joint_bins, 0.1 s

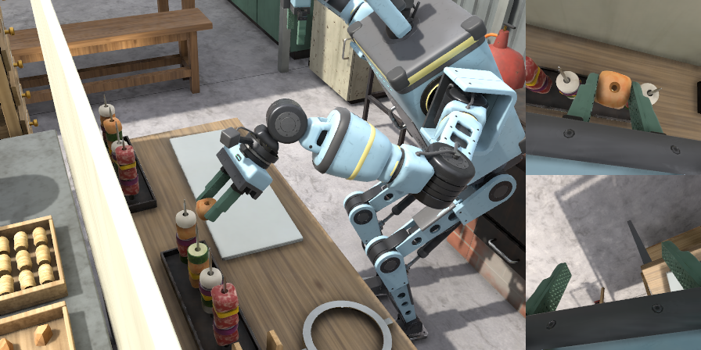R joints 153 53 -76 122 -55 110 -103, 363 -231 237, 0 0 -100, 0 100 0, 110. L joints 134 59 -77 76 -112 71 30, 704 494 216, 69 15 -71, 21 -98 1, 36. Torso joints 279. Base. Camera 770 1260 848, -17 -79 -59, -98 20 2

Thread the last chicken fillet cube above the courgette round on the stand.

128 128 128 128 128 128 128 255 127 124 128 120 128 126 125 81 128 128 128 128
